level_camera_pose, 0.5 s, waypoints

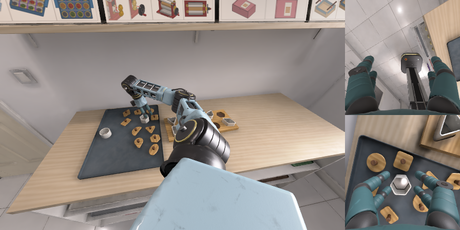R -170 496 579, 22 97 11, 48 -1 -88, 49, tips 18 -33 131, 19 33 131, -19 33 131, -19 -33 131. L -527 266 -98, 0 100 0, 34 0 94, 112, tips 19 66 131, 19 -66 131, -19 -66 131, -19 66 131. Base. Head -70 42. Camera 578, 0 67 74, 100 0 0
R457624395522597511548499412049t500500500i500500500m500500500r500500500 L368567225500600500534500594112t500500500i500500500m500500500r500500500 B500500500 E500500

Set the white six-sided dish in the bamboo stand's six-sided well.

R450626394524596513545500411050i500501500m500501500r500499500
